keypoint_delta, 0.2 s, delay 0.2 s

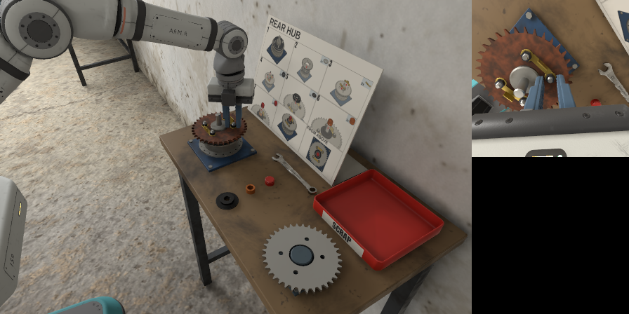R -29 509 741, 0 100 0, 99 0 -17, 19. Base. Camera 605, -3 65 76, 100 4 0

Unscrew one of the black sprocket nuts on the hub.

R498500501519501516478501484 B500500500
